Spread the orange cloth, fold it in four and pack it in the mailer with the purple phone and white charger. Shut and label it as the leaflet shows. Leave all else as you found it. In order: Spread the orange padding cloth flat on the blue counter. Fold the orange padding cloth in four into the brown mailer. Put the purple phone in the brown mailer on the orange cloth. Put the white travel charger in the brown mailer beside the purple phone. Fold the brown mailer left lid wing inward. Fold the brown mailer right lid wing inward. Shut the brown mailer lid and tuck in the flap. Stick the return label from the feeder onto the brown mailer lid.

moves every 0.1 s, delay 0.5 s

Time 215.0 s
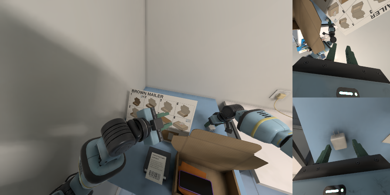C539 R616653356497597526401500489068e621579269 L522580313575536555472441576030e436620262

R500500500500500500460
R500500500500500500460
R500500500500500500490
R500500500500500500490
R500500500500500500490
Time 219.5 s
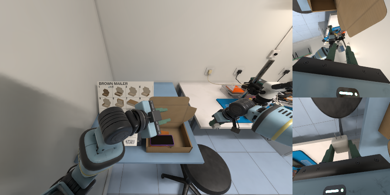C539 R610634346499596527400500493043e632569259 L520577315575542552476445580030e437616268

R449501505 L474514530492502505500
R450502507 L475514529492502505500
R451502507 L476515528491502504500
R453504506 L477516527491501504500
R458509507501500500500 L477517527492501505500e494488508
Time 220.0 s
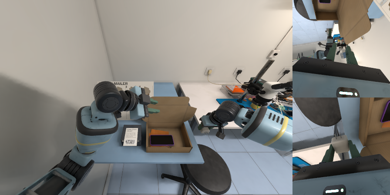C539 R584632337500597526400500501043e630571260 L509577327572558538485460590030e434607278

R468517507 L477518526492502505500e496487508
R482529508 L480519522492502505500
R493538507 L483519518491502505500
R498536505 L486520514491502505500
R500528503 L488522511491502505500
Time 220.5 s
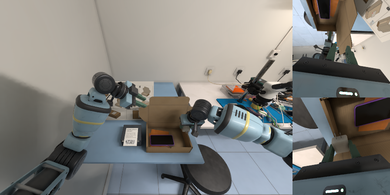C539 R558633341500597526400500500043e616577275 L497585343568569525492474596030e428601283

R500521501e495506500 L490525509490502506500
R500517500e496503501 L491526507491502505500
R500508501 L495516504495501503500
R500503500
L500500500
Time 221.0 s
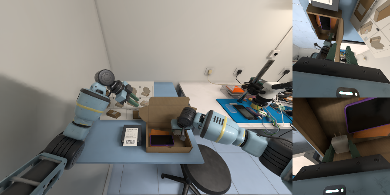C539 R551649344500597526400500501043e606585279 L488595352563577511498488599030e426594288

hold
hold
hold
L500500501
L500499502
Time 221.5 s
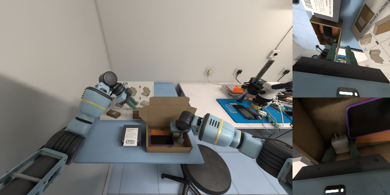C539 R551656345500596526400500501043e605587279 L484605356558582499501500600030e427591290

hold
hold
hold
hold
hold
R499501500500500500510
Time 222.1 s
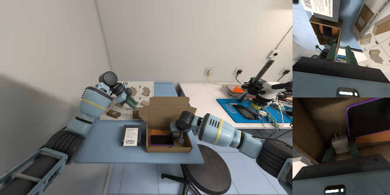C539 R551656345500597526400500500043e605587279 L484605356558582500501500600030e427590290

R499501500500500500507
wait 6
R500499500
hold
hold
hold
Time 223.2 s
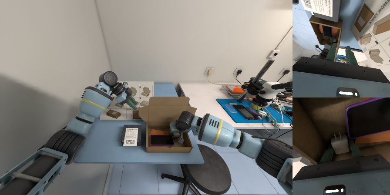C539 R551656345500597526400500500050e605588279 L484605356558582500501500600030e427590291

R500484500
R500468499
R500456498
R502454494499501500480
R509457489496505503500
R518463483492510508500e522482491
R528472476487516513500
